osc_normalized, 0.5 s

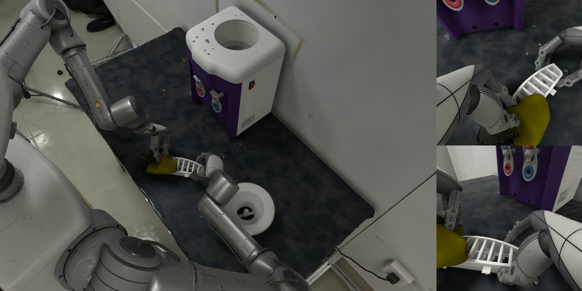R 481 -27 29, -21 53 -82, 93 36 0, 41, tips 14 21 134, 25 80 135, 6 77 135, -12 73 131. L 430 90 62, -38 -37 -85, -90 -6 43, 7, tips 15 -31 136, 26 -53 135, 9 -56 137, -11 -45 128. Base. Camera 100 -424 1088, 41 32 -85, 64 -77 1

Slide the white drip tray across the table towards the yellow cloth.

[0.000, 0.000, 0.000, 0.000, 0.000, 0.000, 0.49, 0.000, 0.000, 0.000, 0.000, 0.000, 0.000, 0.000, 0.000, 0.000, 0.000, 0.000, 0.000, 0.024, -0.034, -0.022, -0.001, -0.006, 0.003, 1.00, 0.000, 0.000, 0.000, 0.000, 0.000, 0.000, 0.000, 0.000, 0.000, 0.000, 0.000, 0.000, 0.000, 0.000, 0.000]
